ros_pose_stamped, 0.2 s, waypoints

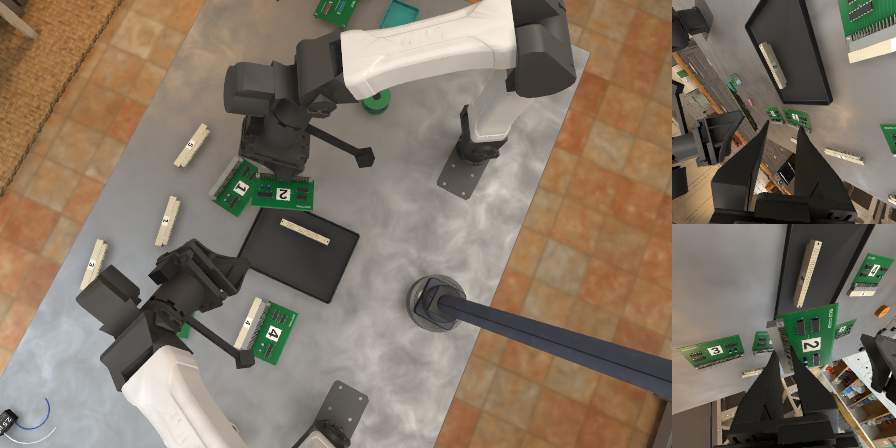R 329 -68 113, 22 45 -86, -43 84 33, 17. L 321 109 120, 4 -74 -67, 56 57 -60, 38. Camera 164 73 866, 7 -14 -99, -88 -47 0
right_pose: {position: {x: 0.3286, y: -0.0681, z: 0.1128}, orientation: {x: -0.192, y: 0.946, z: 0.207, w: 0.160}}
right_gripper: {position: 0.0167}
left_pose: {position: {x: 0.3212, y: 0.1091, z: 0.1202}, orientation: {x: 0.260, y: 0.875, z: -0.384, w: 0.136}}
left_gripper: {position: 0.0376}

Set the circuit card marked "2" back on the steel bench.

right_pose: {position: {x: 0.3202, y: -0.0883, z: 0.1017}, orientation: {x: -0.317, y: 0.916, z: 0.194, w: 0.151}}
right_gripper: {position: 0.0130}
left_pose: {position: {x: 0.3095, y: 0.1289, z: 0.1027}, orientation: {x: 0.379, y: 0.860, z: -0.314, w: 0.134}}
left_gripper: {position: 0.0426}
